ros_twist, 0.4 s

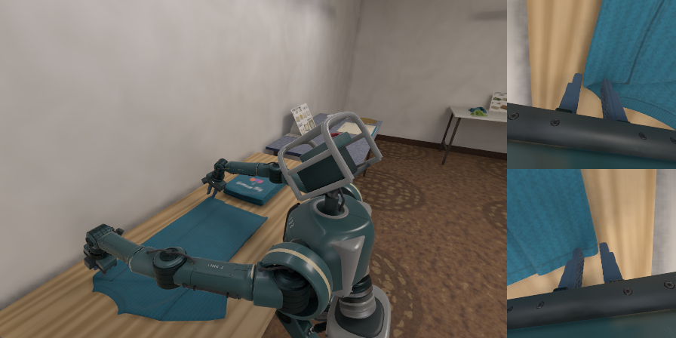R 724 -279 805, 39 0 -92, 92 -1 39, 24. L 725 347 805, 39 0 -92, -92 0 -39, 28. Base. Camera -84 640 1530, 46 -78 -43, -86 -51 1

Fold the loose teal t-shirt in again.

right_twist: {linear: {x: -0.012, y: 0.001, z: 0.075}, angular: {x: 0.00, y: 0.04, z: 0.00}}
right_gripper: {position: 0.034}
left_twist: {linear: {x: -0.011, y: -0.002, z: 0.073}, angular: {x: 0.00, y: 0.05, z: 0.00}}
left_gripper: {position: 0.035}
cmd_vel: {linear: {x: 0.000, y: 0.000}, angular: {z: 0.000}}
